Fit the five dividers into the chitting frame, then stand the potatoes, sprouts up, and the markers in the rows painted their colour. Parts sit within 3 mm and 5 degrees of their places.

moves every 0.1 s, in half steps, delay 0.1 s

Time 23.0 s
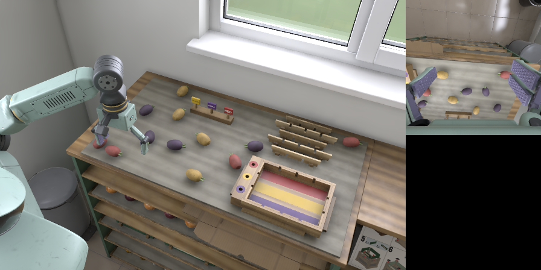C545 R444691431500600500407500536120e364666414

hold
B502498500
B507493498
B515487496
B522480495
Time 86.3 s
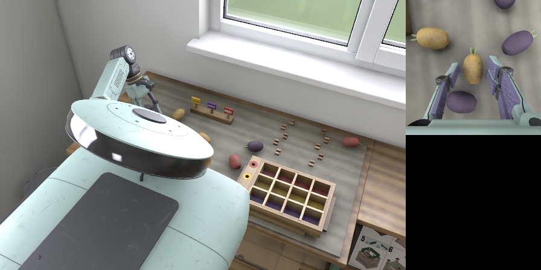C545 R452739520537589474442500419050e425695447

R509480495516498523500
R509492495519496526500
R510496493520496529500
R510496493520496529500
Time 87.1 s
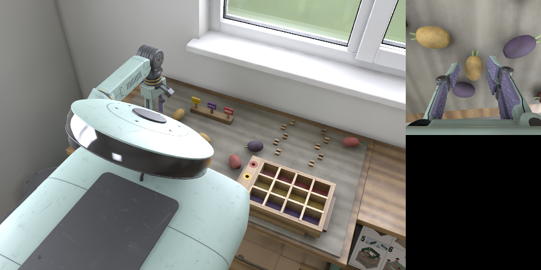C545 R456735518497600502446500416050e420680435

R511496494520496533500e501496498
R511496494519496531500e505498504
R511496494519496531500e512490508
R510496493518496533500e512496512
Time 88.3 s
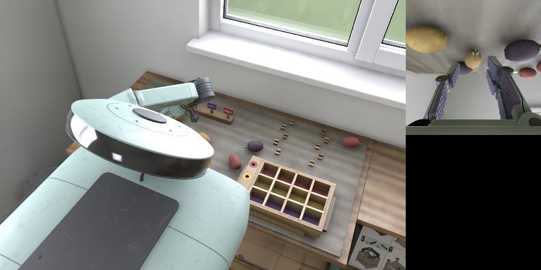C545 R462735514438572532453500412050e428675441

hold
hold
R492518503
R487534505
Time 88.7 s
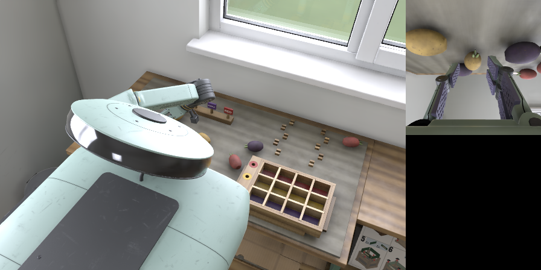C545 R462736514439572532453500412050e428675441

R486534507
R488522508
hold
R497504501
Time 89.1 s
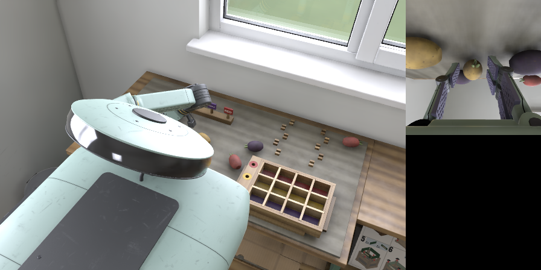C545 R459743516439572532453500412050e427678442

hold
hold
R500498500500500500476
hold
hold
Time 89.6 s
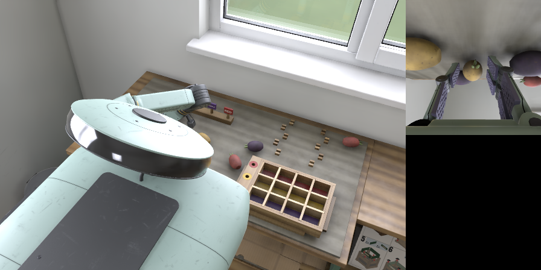C545 R459743516439572532453500412048e427679442

hold
hold
hold
hold
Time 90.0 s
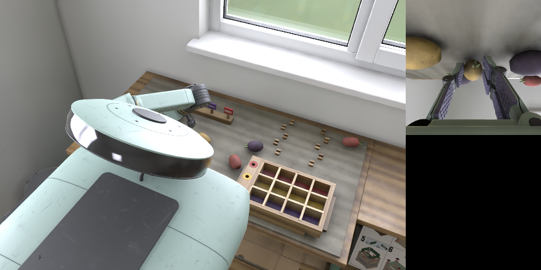C545 R459743516439572532453500412034e427679442

hold
R500496500
R501478498
R503456497
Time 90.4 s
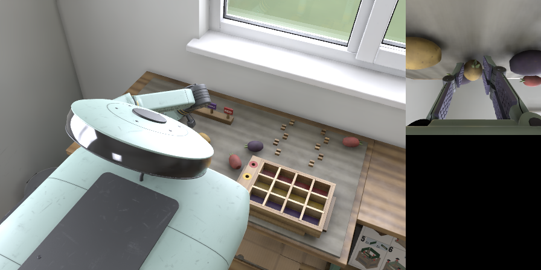C545 R459743516439572532453500412034e427678442

R512444488498500495500
R525448479494500489500
R542460466489500482500
R554474454484498477500
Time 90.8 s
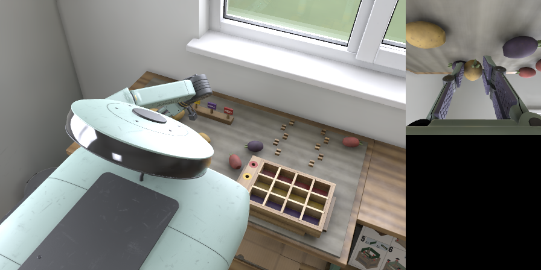C545 R462732513442575531453500412034e427673439

R564484446479498473500e497510503
R571490440479498468500
R576492436478498466500
R576492436477498468500
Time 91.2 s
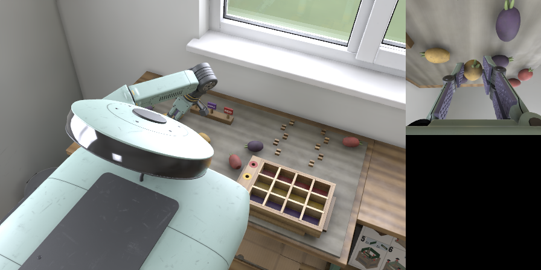C545 R475728502459589520454498411034e426674438

R578490437477498468500
R578490437478496466490
R576490436478496466500
R575492438478496466500
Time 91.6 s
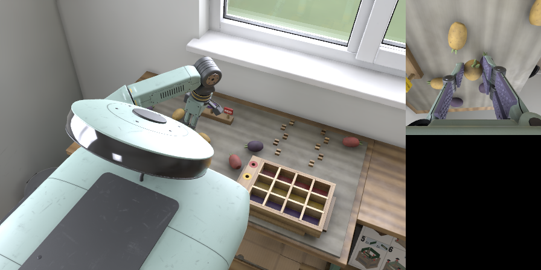C545 R492725488482598504454495411033e426678440

R578490435476496465500
R578490435478498466500
R578490437478498466500
R576490436478496466500
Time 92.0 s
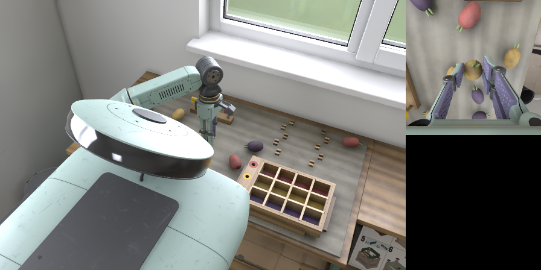C545 R508723474506599489455493411033e425684443

R576488436478494466500
R575488438478494466500
R578488435478496466500e500546515
R578488435478496466500e502544514
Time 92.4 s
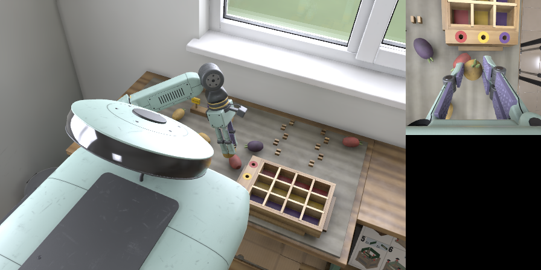C545 R524720460531592475456490411033e425692446

R578488437478494466500e502550514
R574492439478494466500e502556514
R560508451483496470500e504556511
R545524464488496479500e499554506
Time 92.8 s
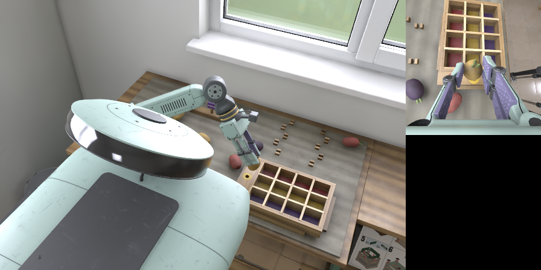C545 R541718446552577463456487411033e426702449

R524532480492498488500e499542502
R510530492e496524498
R501520498
R500506500
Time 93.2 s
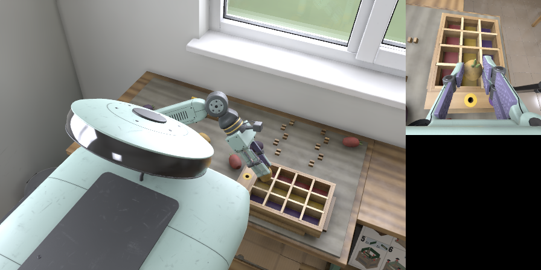C545 R547724441560569460456486411033e426710450

hold
hold
R498514499501500498500
R497530501
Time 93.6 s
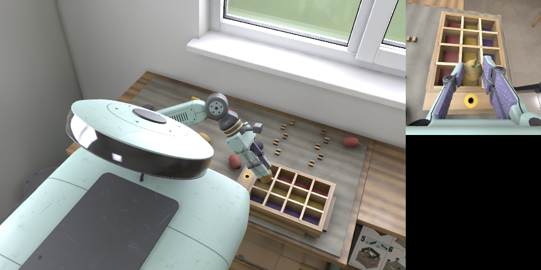C545 R547725441561569460456487411033e426711450

R497538501501502498500
R500536500
R500528500
R500516500
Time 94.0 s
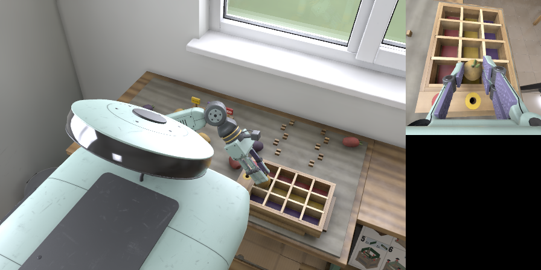C545 R547733441561568460455488412033e424716449

hold
hold
R499500502
hold
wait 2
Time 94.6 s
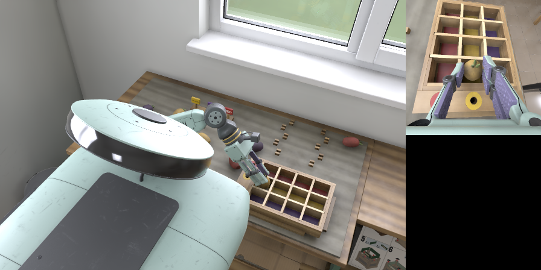C545 R547734441561568460455488411033e424717448

R500500500500500500511
hold
hold
hold
hold
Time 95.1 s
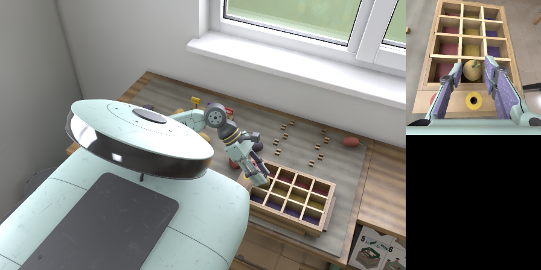C545 R547734441561568460455488411044e424717448

hold
R500488500
R500464500
R498454510500496500500
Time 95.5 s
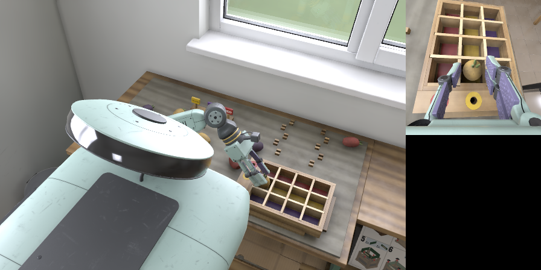C545 R547733441561568460455488411044e424716449

R494460528501492498500
R486480555503486495500
R479502583505480494500
R476516599507476494500
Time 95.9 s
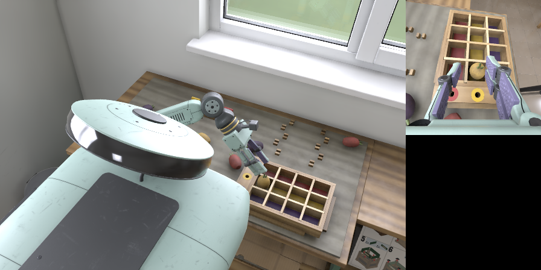C545 R545725448564568464461489409044e423713448

R474520605507474494500
R475520603508474493500
R476520601508474493500
R480518587508478497500e488504488
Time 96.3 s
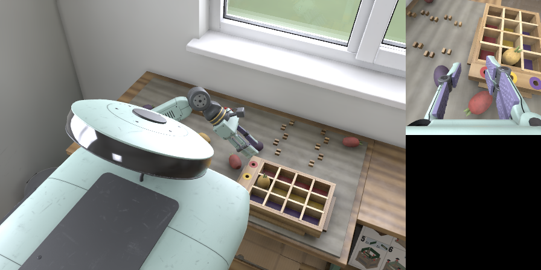C545 R540729470573565480478495403044e419718443

R484512563505482498500
R490506535504490500500
R497502516503496499500
hold
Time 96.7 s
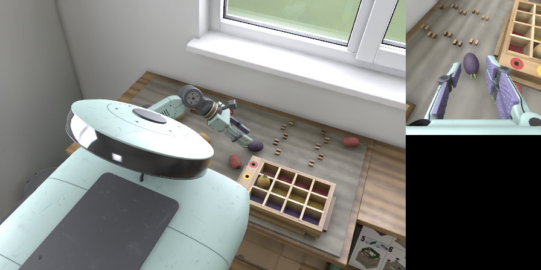C545 R536732484576564492490500400044e417719442

hold
hold
hold
R503518499500500500506
R510534498
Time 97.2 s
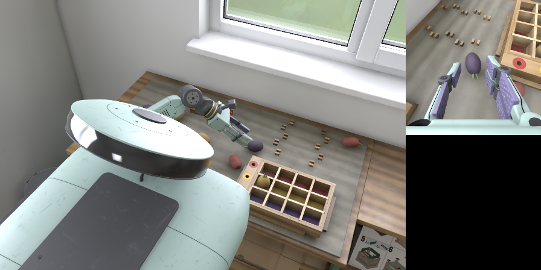C545 R536732485576564493491500400044e417719442

R514542498
R513540500
R510530498
R508520497
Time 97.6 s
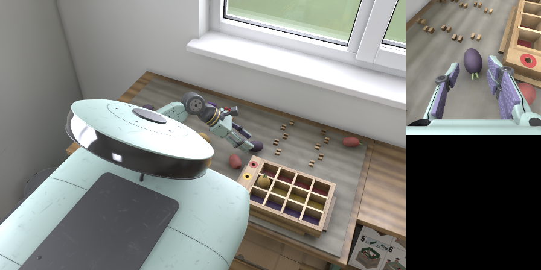C545 R539740484576564493490500400050e418723442

hold
hold
R499500502
hold
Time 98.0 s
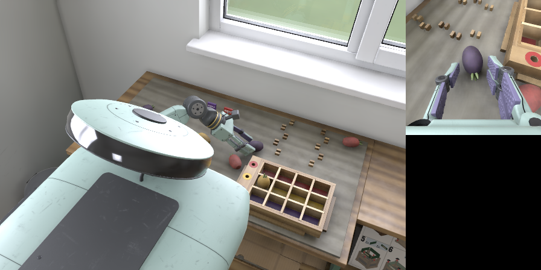C545 R540743484576564493491500400050e418724442

hold
hold
R500500500500500500476
hold
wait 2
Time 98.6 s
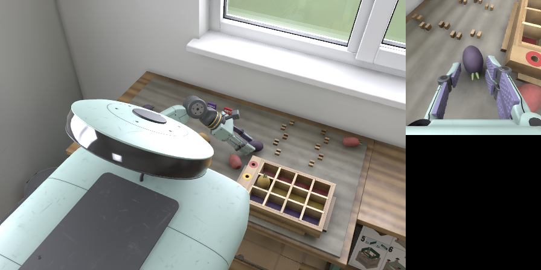C545 R540743484576564493491500400042e419724442

hold
hold
hold
hold
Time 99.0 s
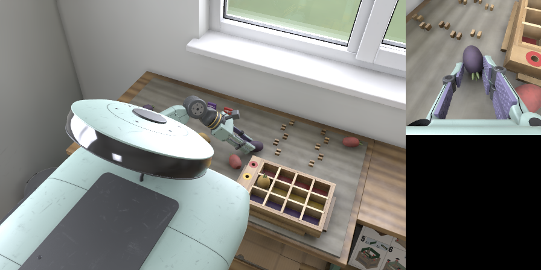C545 R540743484576564493491500400033e419724442

R501488498500500500490
R502468496501498503500
R503454493500496504500
R508450488499494506500
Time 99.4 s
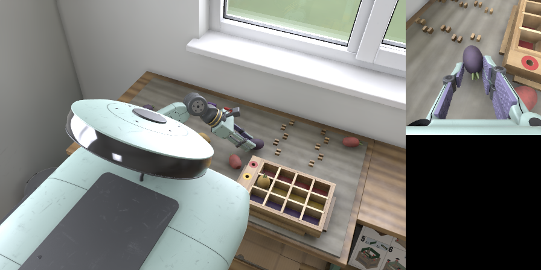C545 R540738484575565494492500400033e419722442

R514456480499490511500
R517466473499486517500
R521476464498484523500
R524484458496482527500
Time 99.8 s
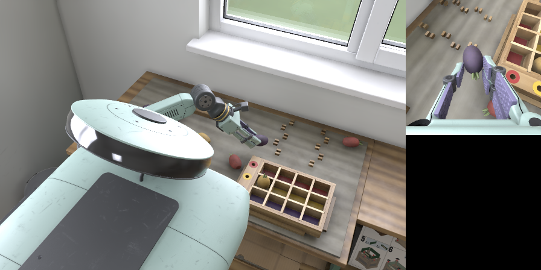C545 R543730479568573500500499400033e420708444

R527490455496478529500
R529492452494478528500
R529492452491478529500e561412515
R527492451491478529500e569444527
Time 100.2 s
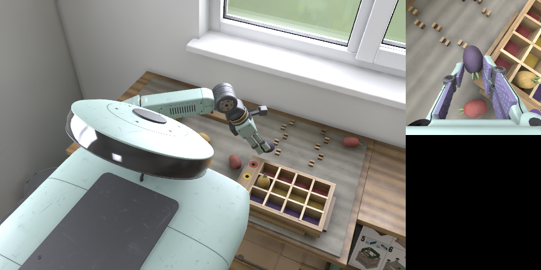C545 R549728469550586506517497401033e428685446

R527490451489478528500e575472539
R529490452487478527500e581486544
R528492453487480527500e587494545
R529492452486480526500e591502542
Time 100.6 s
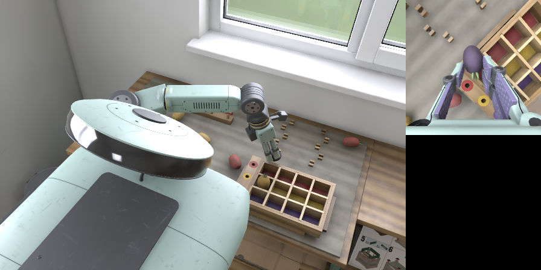C545 R555725458530595505534495406033e444677454

R527492451486478526500e593508538
R527492451484478526500e593516536
R528492449482480525500e591510527
R530492450482480525500e583492512
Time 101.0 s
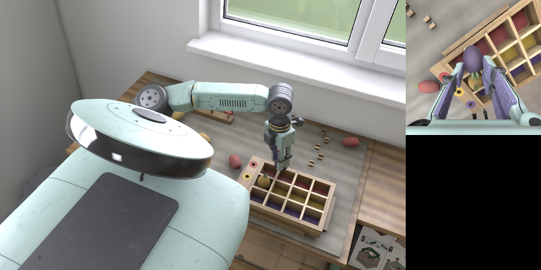C545 R561724447510599497550492414033e464678462

R530490450481480522500
R528490449479480521500
R528492449479480521500
R530490450477480520500
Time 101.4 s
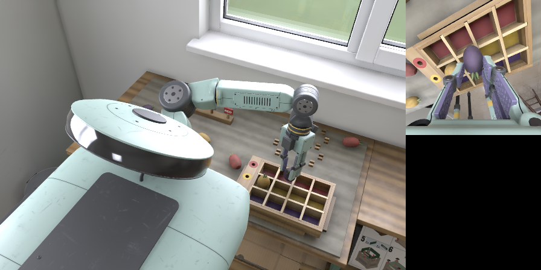C545 R567722436494598483564490424033e481676463

R530490450476478520500
R529490452476480518500
R530490450475480515500
R530490448474480514500
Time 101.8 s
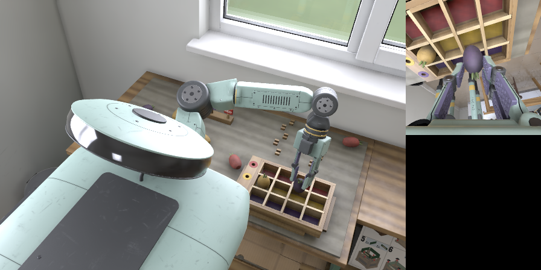C545 R574719425484592464577489437033e494675463

R530492450474480514500
R529492452474482512500
R525502456475484511500
R519520469481488507500
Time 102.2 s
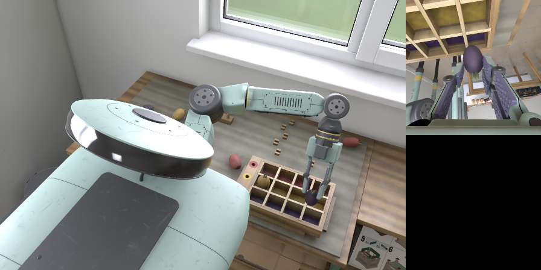C545 R580718414481581444586486451033e503679463

R514530480488492503500
R505532489495496502500
R502522496
hold
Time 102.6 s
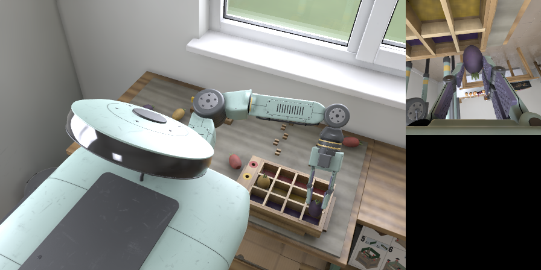C545 R582724410482576438589486456033e505684464

hold
hold
R499516502499504502500
R501530503500508504500
R501538503500508504500
